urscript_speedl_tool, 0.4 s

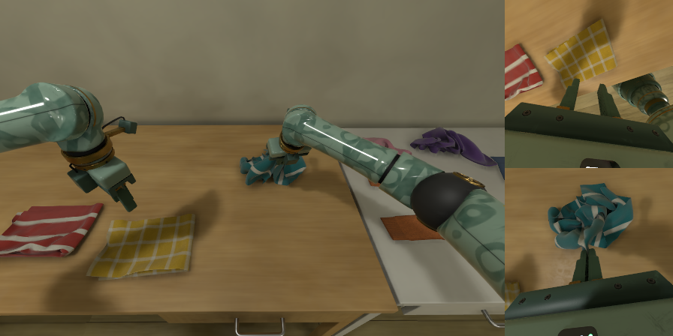R 89 471 504, -9 91 41, 98 0 21, 2. L -272 377 281, 0 100 0, 82 0 -57, 35. Base. Head 0 45. Camera 1409, 0 71 71, 100 0 0

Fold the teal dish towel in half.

speedl(in_tool([-0.013, 0.020, -0.214, 0.02, -0.26, -0.07]), a=5) # right
rq_move(255) # right
speedl(in_tool([0.000, 0.000, 0.000, 0.00, 0.00, 0.00]), a=5) # left
rq_move(175) # left
set_base([0.000, 0.000, 0.000])
set_head([0.00, 0.00])
